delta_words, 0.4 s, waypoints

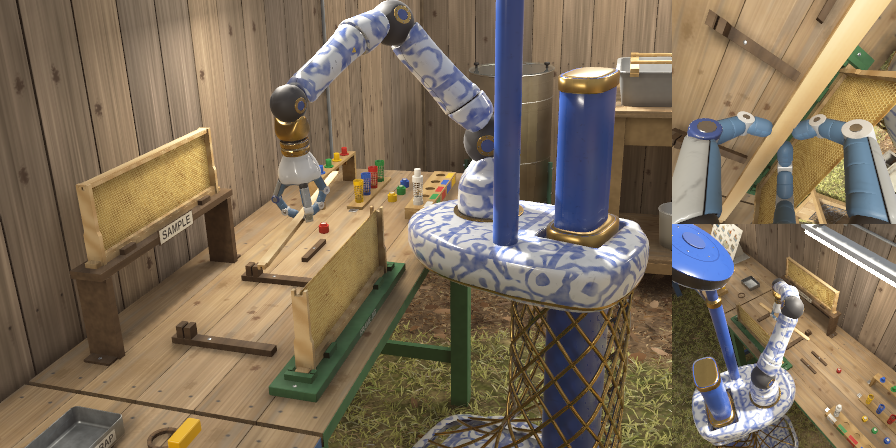R -95 535 1502, 6 99 10, 95 -3 -32, 21, tips 0 -22 132, 15 9 131, -13 9 132. Base. Camera 726, -2 35 94, 100 6 0

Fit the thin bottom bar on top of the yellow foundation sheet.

R right 72 up 21 near 110 tipnear 4 cw 1 tipleft 3 close 15t500503498i500498499m501498499 B500500500
